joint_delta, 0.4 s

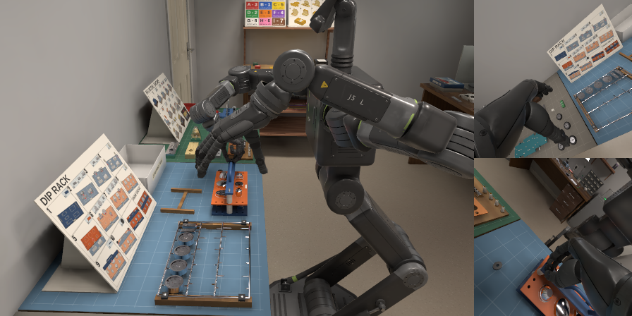R joints 88 30 -99 98 115 -102 -126, 340 -138 110, 0 0 -100, -96 -26 0, 12, tips 16 33 125, 22 60 125, 6 59 126, -10 42 62, -22 40 55. L joints 64 113 -35 116 106 -74 12, 305 473 370, 0 0 -100, -100 0 0, 96, tips 15 12 123, 21 -106 124, 4 -106 125, -13 -107 122, -28 -104 102. Torso joints 301. Base. Camera 274 1121 687, 3 -91 -42, -100 -4 0

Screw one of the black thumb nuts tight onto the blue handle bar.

R500500500500500500500499t505499500i498504500m495498500r500500500l500500499 B500500500
